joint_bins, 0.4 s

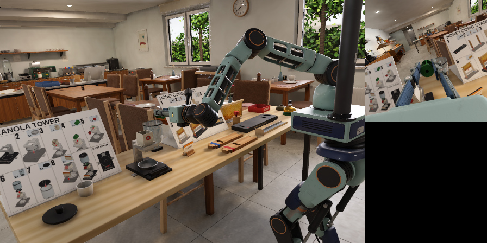R joints -57 64 31 82 60 -92 -40, 444 571 241, 99 5 -11, 4 -100 -8, 35. Torso joints 370. Base. Camera -509 1102 490, 80 -53 -26, -57 -82 -6

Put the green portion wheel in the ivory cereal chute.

103 159 115 68 112 141 96 40 128 128 128 128
